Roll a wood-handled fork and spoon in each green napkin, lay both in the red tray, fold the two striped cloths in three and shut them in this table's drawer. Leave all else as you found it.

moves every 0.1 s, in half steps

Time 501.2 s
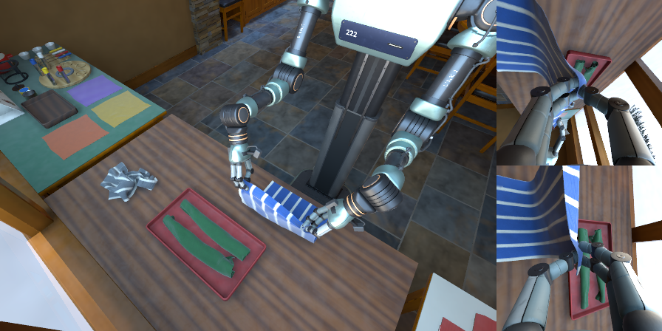C551 R499674367512582444443459428000t500496643i512507645m488505645e541634463 L547674329443582499466476409000t500503643i512497645m488496645e631633391

R500498503 L504498499
R497504500500502503500 L502504496498498501500
R493510495 L497510492
R492514493498502504500 L495514491497496500500
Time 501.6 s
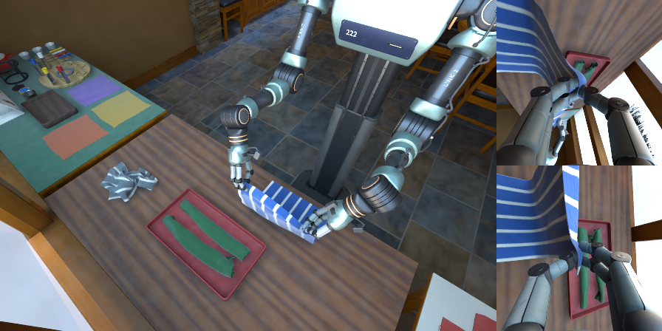C551 R499676366511582444443459429000t500496643i512507645m488505645e541634462 L547676328443582499466475409000t500503643i512497645m488496645e630633391

R491514495 L494512489496496501500
R491514495498500504500 L495514491
R491512495498500504500 L497512492497498500500
L501506494
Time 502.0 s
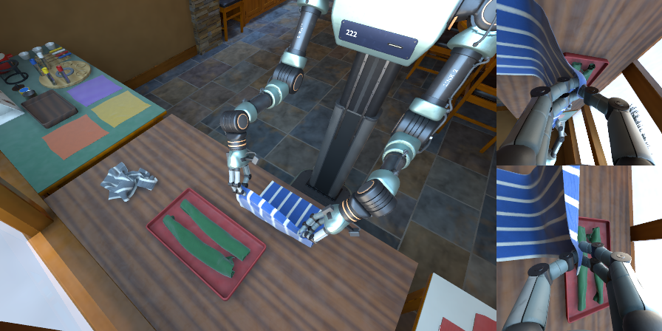C551 R497679364509582443444457429000t500496643i512507645m488505645e541633461 L545679326443582496468473409000t500503643i512497645m488496645e629632390

L503502498498498501500
L504498499
Lm500513493
hold
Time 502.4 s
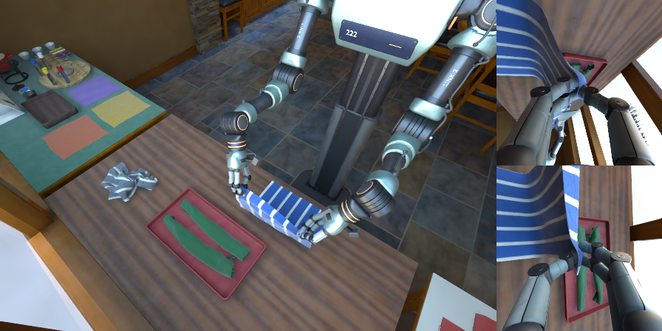C551 R497679364509582443444456429000t500496643i512507645m488505645e541633461 L545679326442581496469473409000t500503643i512497645m488496645e629632390

hold
hold
hold
R500504503e497506500 L504504499e499504496
